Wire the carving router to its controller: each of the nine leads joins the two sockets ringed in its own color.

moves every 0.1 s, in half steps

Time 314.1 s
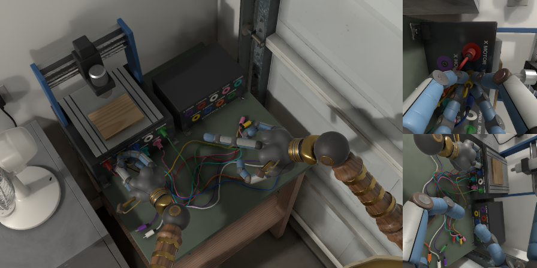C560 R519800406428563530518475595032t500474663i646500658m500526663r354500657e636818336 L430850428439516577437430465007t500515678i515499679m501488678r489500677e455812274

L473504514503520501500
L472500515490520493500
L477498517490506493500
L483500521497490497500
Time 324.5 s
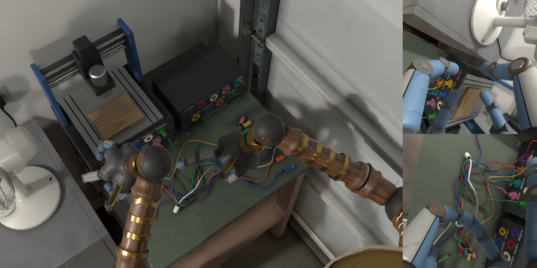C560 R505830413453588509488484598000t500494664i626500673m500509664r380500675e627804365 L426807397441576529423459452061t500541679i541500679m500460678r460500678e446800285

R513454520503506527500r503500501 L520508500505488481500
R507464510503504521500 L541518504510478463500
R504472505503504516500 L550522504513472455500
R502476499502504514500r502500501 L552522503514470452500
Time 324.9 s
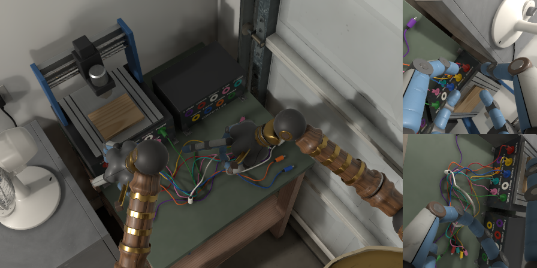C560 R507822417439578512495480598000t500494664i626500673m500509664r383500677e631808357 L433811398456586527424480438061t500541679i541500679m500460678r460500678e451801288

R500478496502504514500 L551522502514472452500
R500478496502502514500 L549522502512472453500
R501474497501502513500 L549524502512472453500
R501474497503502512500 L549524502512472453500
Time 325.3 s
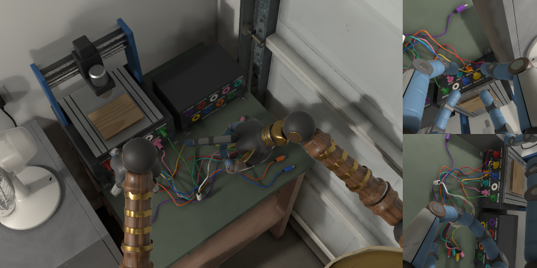C560 R507816417431571514499479598000t500494664i626500673m500509664r385500677e631812352 L446816399483594529438512422061t500541679i541500679m500460678r460500678e458804289

R500470496502502510500e503502492 L549524502514472452500
R500464496501502508500e505496502 L549524502514472452500
R500454496501502506500e503488516 L548524501514472452500
R498446496500500504500e503482527 L551526502514474452500
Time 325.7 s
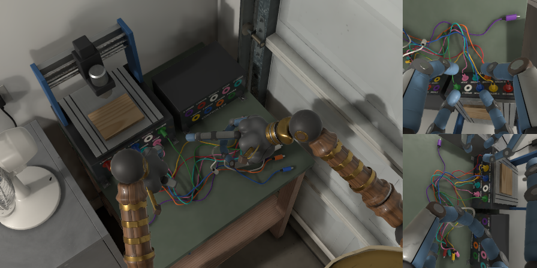C560 R507809417427566516502478598000t500494664i626500673m500509664r385500677e632811351 L458822400510592537466538414061t500541679i541500679m500460678r460500678e465810285

R499438498e504474538 L551526502515474454500
R499440498501500502500e502472539 L551526502512472453500
R498460496 L550526500512472453500
L550526500515472454500
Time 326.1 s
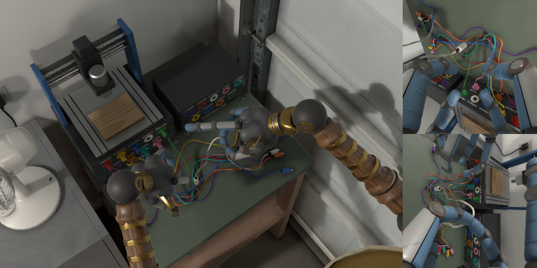C560 R507797417426566517502478598000t500494664i626500673m500509664r385500677e633806358 L470827402532581549501552414061t500541679i541500679m500460678r460500678e472817277

L550526500515472454500
R500498496 L548524501514474457500
L528516499509484472500
L510506498
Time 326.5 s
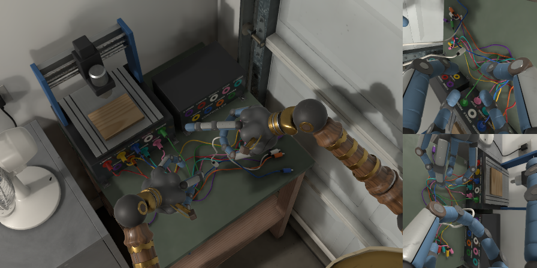C560 R507797417426565517502478597000t500494664i626500673m500509664r385500677e633807358 L480832403543565562532554422061t500541679i541500679m500460678r460500678e480824266

hold
hold
hold
hold
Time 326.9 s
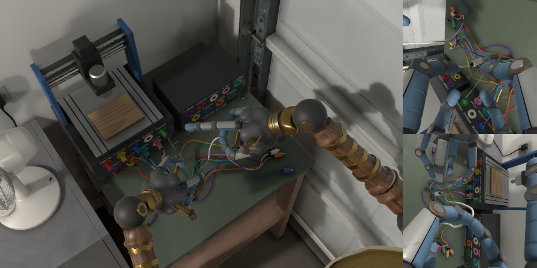C560 R506797417426565516502478598000t500494664i626500673m500509664r385500677e633807358 L480832403544565563532554422061t500541679i541500679m500460678r460500678e480824266

hold
hold
hold
hold
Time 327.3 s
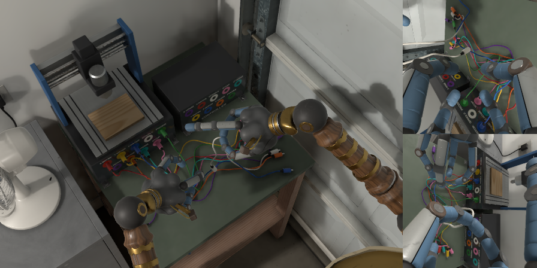C560 R507797417426565517502478598000t500494664i626500673m500509664r385500677e633807358 L480832403544565563532554422061t500541679i541500679m500460678r460500678e480824266

hold
hold
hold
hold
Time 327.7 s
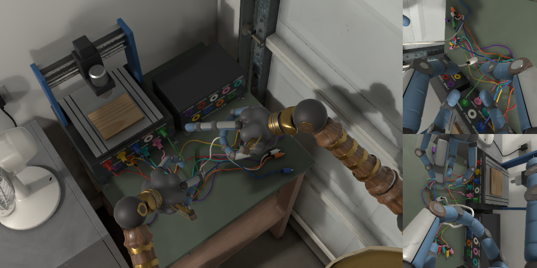C560 R507797417426565516502478598000t500494664i626500673m500509664r385500677e633807358 L480832403544565563532554422061t500541679i541500679m500460678r460500678e480824266

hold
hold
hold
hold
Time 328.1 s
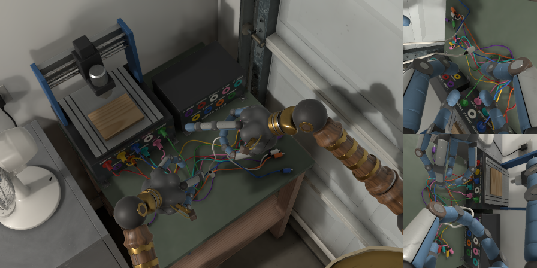C560 R507797417426565517502478598000t500494664i626500673m500509664r385500677e633807358 L480832403544565563532554422061t500541679i541500679m500460678r460500678e480824266

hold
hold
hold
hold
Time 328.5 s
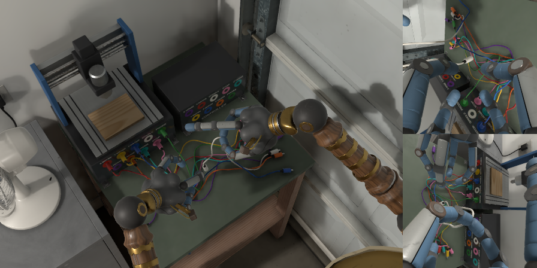C560 R507797417426565517502478598000t500494664i626500673m500509664r385500677e633807358 L480832403544565563532554422061t500541679i541500679m500460678r460500678e480824266

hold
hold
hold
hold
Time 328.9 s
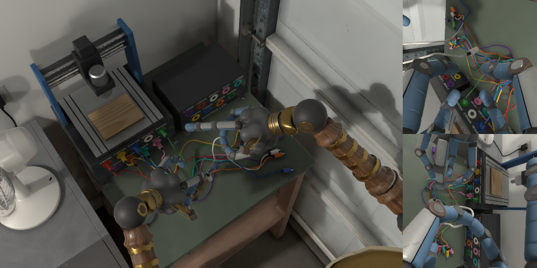C560 R507797417426565517502478598000t500494664i626500673m500509664r385500677e633807358 L480832403544565563532554422061t500541679i541500679m500460678r460500678e480824266

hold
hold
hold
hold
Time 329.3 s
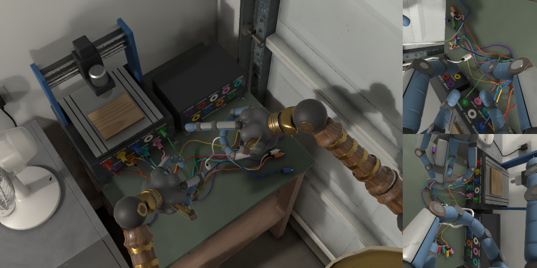C560 R507797417426565517502478598000t500494664i626500673m500509664r385500677e633807358 L480832403544565563532554422061t500541679i541500679m500460678r460500678e480824266

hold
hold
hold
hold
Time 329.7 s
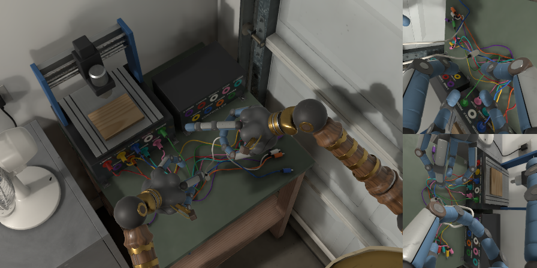C560 R507797417426565517502478598000t500494664i626500673m500509664r385500677e633807358 L480832403544565563532554422061t500541679i541500679m500460678r460500678e480824266

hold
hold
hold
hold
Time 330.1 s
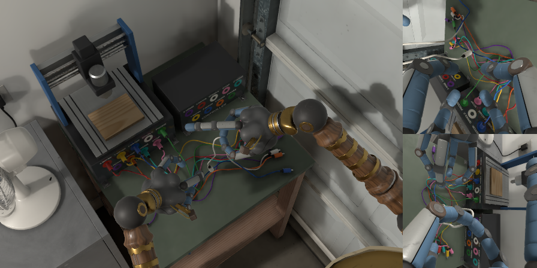C560 R507797417426565517502478598000t500494664i626500673m500509664r385500677e633807358 L480832403544565563532554422061t500541679i541500679m500460678r460500678e480824266

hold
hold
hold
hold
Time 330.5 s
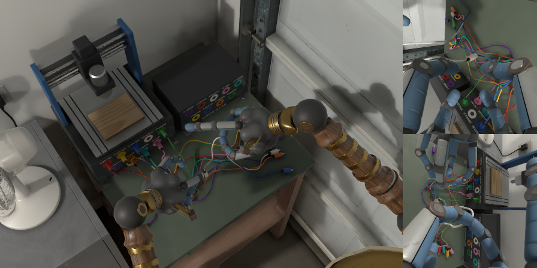C560 R507797417426565517502478598000t500494664i626500673m500509664r385500677e633807358 L480832403544565563532554422061t500541679i541500679m500460678r460500678e480824266

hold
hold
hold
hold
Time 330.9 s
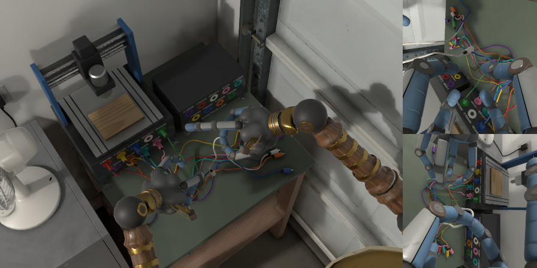C560 R507797417426565517502478598000t500494664i626500673m500509664r385500677e633807358 L480832403544565563532554422061t500541679i541500679m500460678r460500678e480824266

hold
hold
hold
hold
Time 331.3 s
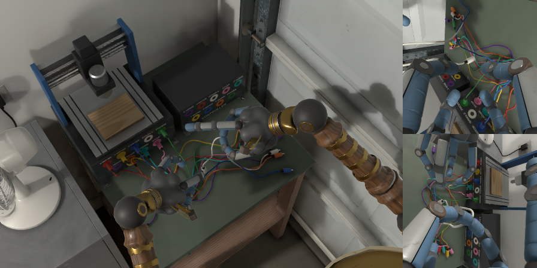C560 R507797417426565517502478598000t500494664i626500673m500509664r385500677e633807358 L480832403544565563532554422061t500541679i541500679m500460678r460500678e480824266

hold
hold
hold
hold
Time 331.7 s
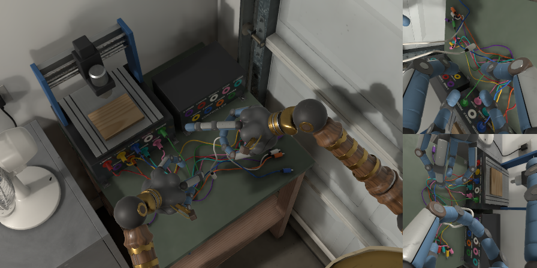C560 R507797417426565517502478598000t500494664i626500673m500509664r385500677e633807358 L480832403544565563532554422061t500541679i541500679m500460678r460500678e480824266

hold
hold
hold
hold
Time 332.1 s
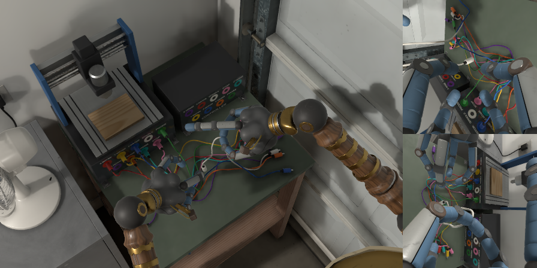C560 R507797417426565517502478598000t500494664i626500673m500509664r385500677e633807358 L480832403544565563532554422061t500541679i541500679m500460678r460500678e480824266

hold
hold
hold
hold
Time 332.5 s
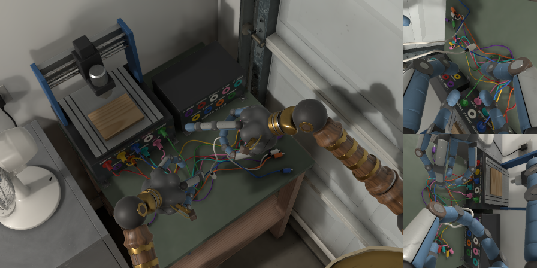C560 R507797417426565517502478598000t500494664i626500673m500509664r385500677e633807358 L480832403544565563532554422061t500541679i541500679m500460678r460500678e480824266

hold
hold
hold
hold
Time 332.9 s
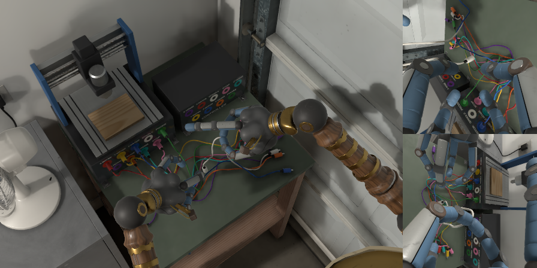C560 R507797417426565517502478598000t500494664i626500673m500509664r385500677e633807358 L480832403544565563532554422061t500541679i541500679m500460678r460500678e480824266

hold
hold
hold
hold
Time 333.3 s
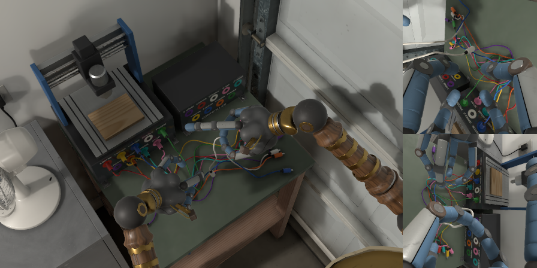C560 R507797417426565517502478598000t500494664i626500673m500509664r385500677e633807358 L480832403544565563532554422061t500541679i541500679m500460678r460500678e480824266

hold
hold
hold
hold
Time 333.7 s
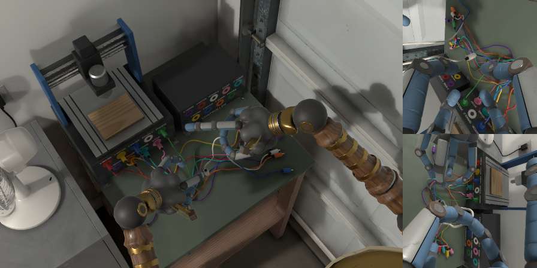C560 R507797417426565517502478598000t500494664i626500673m500509664r385500677e633807358 L480832403544565563532554422061t500541679i541500679m500460678r460500678e480824266

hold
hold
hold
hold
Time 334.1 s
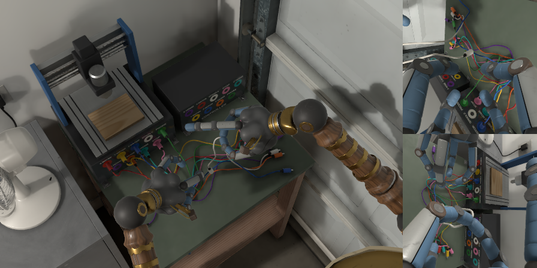C560 R507797417426565517502478598000t500494664i626500673m500509664r385500677e633807358 L480832403544565563532554422061t500541679i541500679m500460678r460500678e480824266

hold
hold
L501496497
R499488498503500501500 L503486497
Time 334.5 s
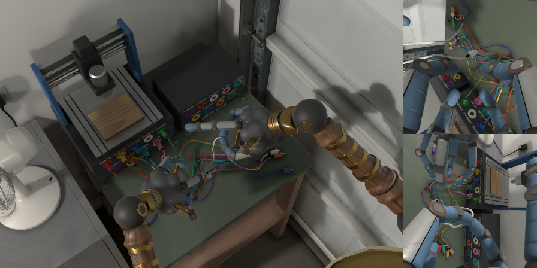C560 R507797417426565517502478598000t500494664i626500673m500509664r385500677e633807358 L480832403544565563532554422061t500541679i541500679m500460678r460500678e480824266

R501480497506500504500 L503476497
R500476496509500505500 L505472496
R500476496509500505500 L505470496
R500474496507500506500 L505470496
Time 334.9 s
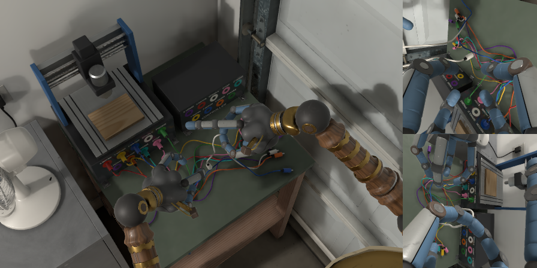C560 R507793417424562520503473596000t500494664i626500673m500509664r385500677e633807357 L481827402543565563532554422061t500541679i541500679m500460678r460500678e479824267

R501474497508500508500 L505474496
R501476497509500505500 L503484497
R500478496509500505500
R498486496
